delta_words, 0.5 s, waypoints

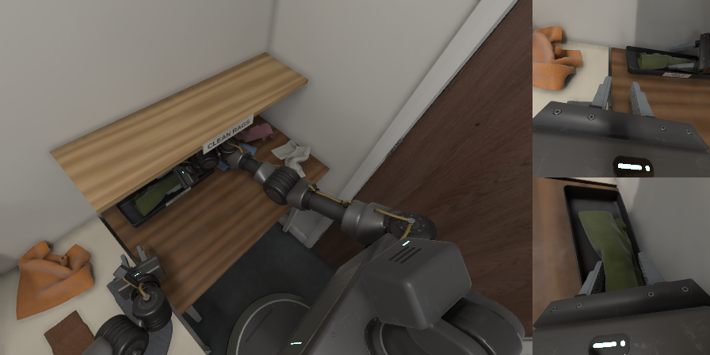R -270 832 510, -75 63 -22, -58 -45 68, 58. L -289 773 226, -55 43 72, 80 0 61, 34. Camera 868, 11 82 56, 99 -13 0

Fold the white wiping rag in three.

R right 43 up 46 near 3 tipaway 5 cw 1 tipleft 7 L tipaway 0
